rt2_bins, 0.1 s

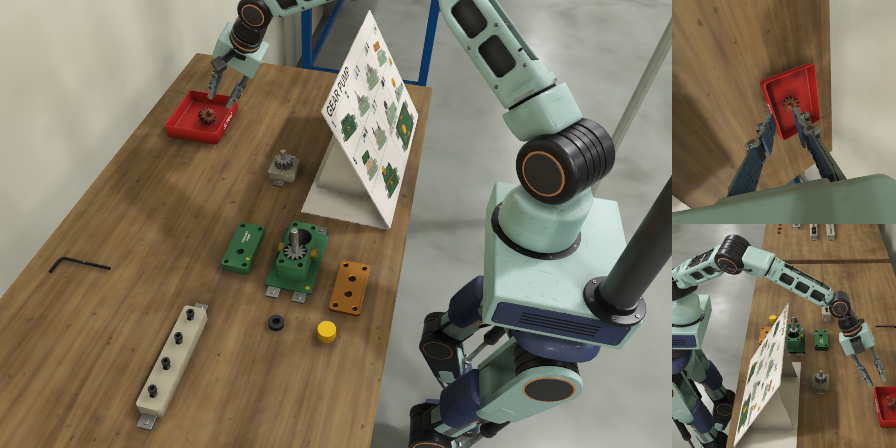R 711 -303 115, 43 -18 -88, 90 3 44, 32. Base. Camera 254 703 822, 12 -68 -72, -98 -21 3

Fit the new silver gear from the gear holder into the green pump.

0 112 137 129 132 140 130 196 128 128 128
